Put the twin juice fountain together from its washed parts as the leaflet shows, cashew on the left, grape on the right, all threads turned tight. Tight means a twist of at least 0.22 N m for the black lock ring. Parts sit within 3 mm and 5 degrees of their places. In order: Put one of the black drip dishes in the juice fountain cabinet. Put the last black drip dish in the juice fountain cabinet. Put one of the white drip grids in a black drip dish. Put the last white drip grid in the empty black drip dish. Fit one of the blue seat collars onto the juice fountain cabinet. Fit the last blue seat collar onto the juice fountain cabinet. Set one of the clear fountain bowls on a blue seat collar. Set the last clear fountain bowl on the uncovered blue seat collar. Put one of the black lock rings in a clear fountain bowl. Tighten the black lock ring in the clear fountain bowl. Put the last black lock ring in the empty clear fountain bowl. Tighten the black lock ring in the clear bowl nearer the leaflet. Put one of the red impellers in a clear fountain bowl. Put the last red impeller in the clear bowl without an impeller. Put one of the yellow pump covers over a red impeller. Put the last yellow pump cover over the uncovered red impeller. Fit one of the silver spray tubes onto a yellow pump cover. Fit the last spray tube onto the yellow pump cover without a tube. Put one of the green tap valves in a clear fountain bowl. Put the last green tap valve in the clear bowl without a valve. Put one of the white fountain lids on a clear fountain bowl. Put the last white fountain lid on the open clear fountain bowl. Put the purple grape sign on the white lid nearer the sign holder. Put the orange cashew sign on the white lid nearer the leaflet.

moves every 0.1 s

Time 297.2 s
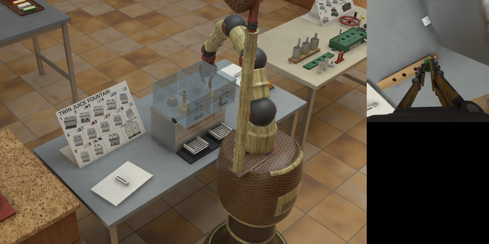C536 R538874831499600500404499472012e563733757

hold
R500488498
R500476498
R500460499
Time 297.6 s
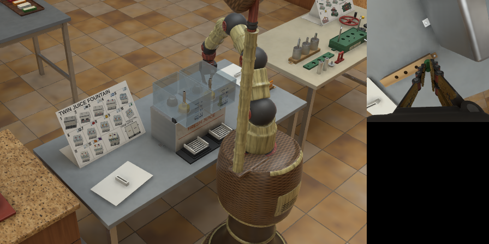C536 R538868831499600500404499472012e563730755

R500449498
R500440497
R499438494
R498437491
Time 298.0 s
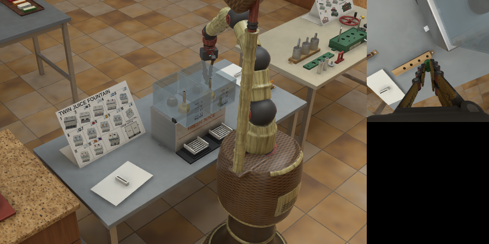C536 R538843829499600501404499472012e566718746

R498437488
R498437487
R497437487499499499500
R497437485
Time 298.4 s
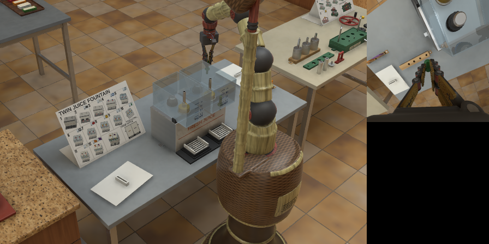C536 R537817824500600501404500471012e569706734

R497438484
R497438483
R496440479499499500500
R494448469
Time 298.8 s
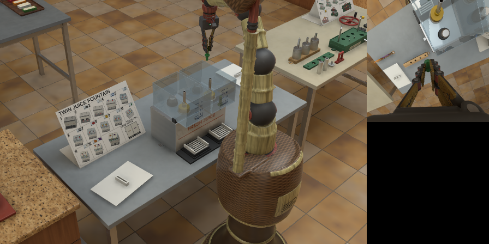C536 R536792817500600500405500470012e571697722

R492458457499499500500
R491470447500498500500
R490480441
R489488438499498500500
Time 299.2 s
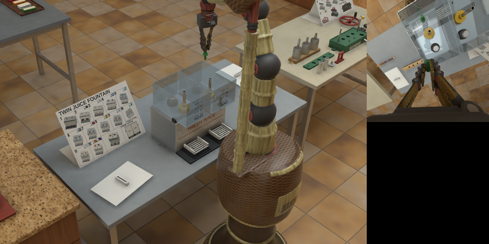C536 R532781794500600502405500468012e576688703

R489492438498498500500
R489494439498498500500
R489495439498498500500
R490495438499498500500
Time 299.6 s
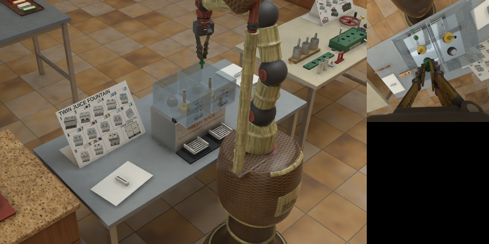C536 R527779768500600501406501465012e582685685

R490495438499498500500
R490494438498498501500
R490496439498498501500
R490502440498498500500
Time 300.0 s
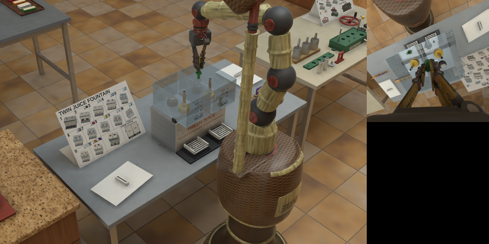C536 R522778742500600502407501462012e593684670

R491510443498498500500
R493529459
R497546477
R499557491
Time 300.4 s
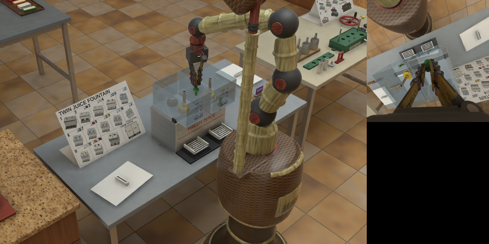C536 R519793727501600500408501461012e598686668

R500558498
R501553500
R502544499
R502532499
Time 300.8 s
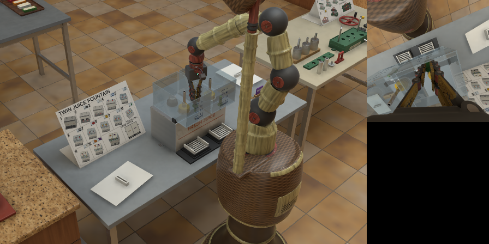C536 R519814726501600499408501461012e590687674

R502520499
R501509500
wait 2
R502499500
hold
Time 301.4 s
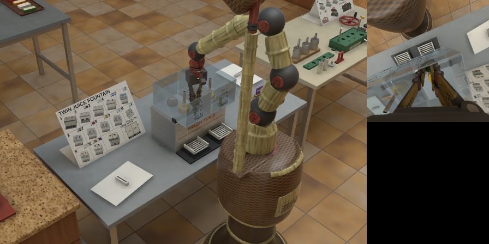C536 R519818726500600500408500461012e587688676

hold
R502499500
R503499501
hold
hold
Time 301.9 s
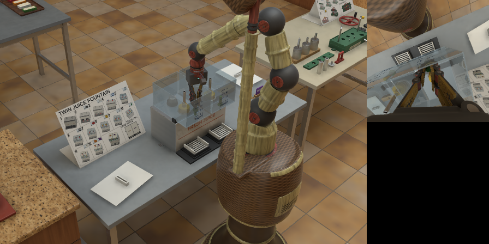C536 R520818727500600500408500461012e587688676

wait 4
R501500500
R501502500
R501504500
R501504500
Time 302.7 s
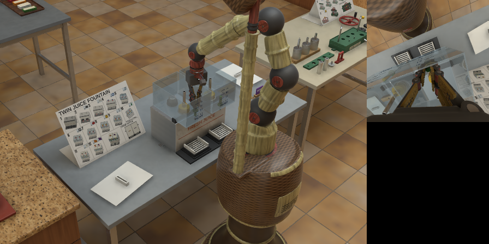C536 R520820727501600500408500461012e586688676

R501504500
R502504500499499501500
R502504500
R502504500500500500500
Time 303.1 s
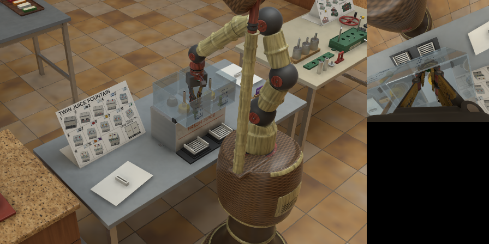C536 R520822727500600499408499460012e585688677

R501504499
R501504499
R501504500
R502504500
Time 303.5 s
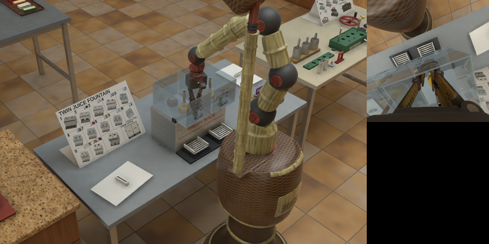C536 R519825727500600499408500461012e584689678

R502504500
R502504500
R501504500
R501504500
